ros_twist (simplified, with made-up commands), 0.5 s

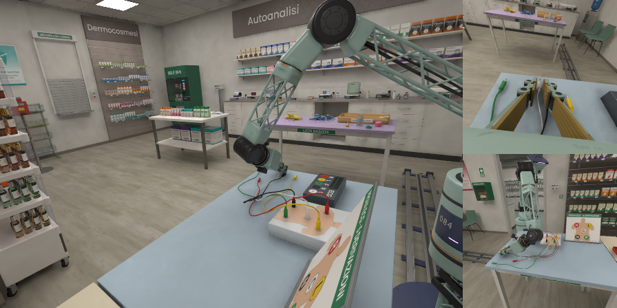R 681 -331 28, -49 -70 -53, -82 57 0, 18. Camera 849 729 451, 7 -95 -30, -100 -5 -6

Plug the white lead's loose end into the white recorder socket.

twist: {linear: {x: 0.000, y: 0.000, z: 0.000}, angular: {x: 0.00, y: 0.01, z: 0.00}}
gripper: {position: 0.000}
